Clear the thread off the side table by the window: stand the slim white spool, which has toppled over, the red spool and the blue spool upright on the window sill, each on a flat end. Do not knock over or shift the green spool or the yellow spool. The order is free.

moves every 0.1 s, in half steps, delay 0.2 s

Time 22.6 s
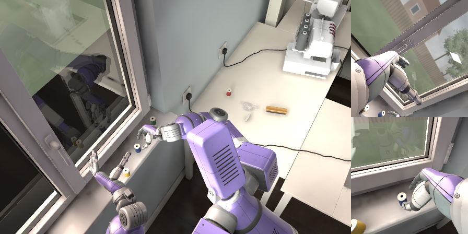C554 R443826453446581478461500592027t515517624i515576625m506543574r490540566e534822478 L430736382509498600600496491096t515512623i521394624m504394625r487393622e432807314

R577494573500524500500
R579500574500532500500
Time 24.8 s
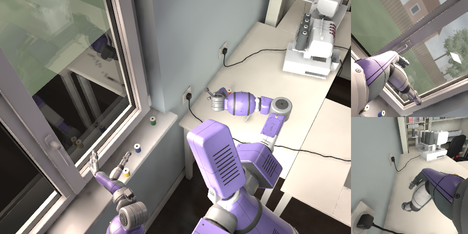C554 R537846536465578551582500557030t515516624i515578625m506543574r490540566e603803473 L430736382509498600600496491096t515512623i521394624m504394625r487393622e432807314

R576552556500532500500
R572556553500526500500
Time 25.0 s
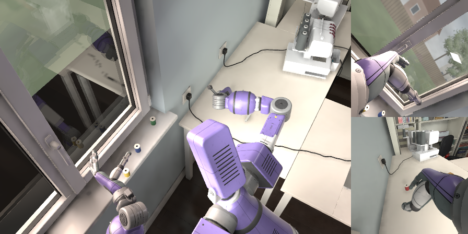C554 R545851542472578556589500545030t515516624i515578625m506543574r490540566e603804473 L430736382509498600600496491096t515512623i521394624m504394625r487393622e432807314

R567558551502516499500
R560558545502508499500
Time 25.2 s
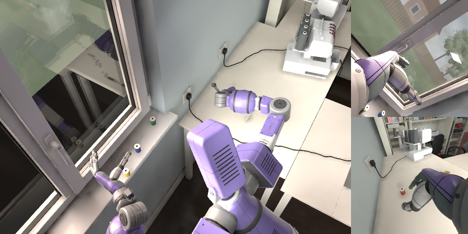C554 R553857548477578558593500536030t515516624i515578625m506543574r490540566e602805473 L430736382509498600600496491096t515512623i521394624m504394625r487393622e432807314

R551554536
R538546527
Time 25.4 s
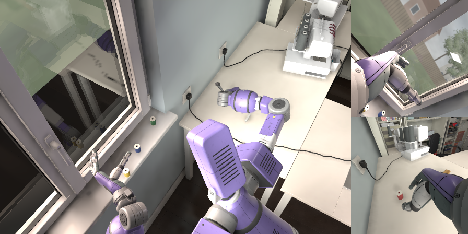C554 R560864553479578559594500533030t515516624i515578625m506543574r490540566e602805474 L430736382509498600600496491096t515512623i521394624m504394625r487393622e432807314

R526536519
R516526512
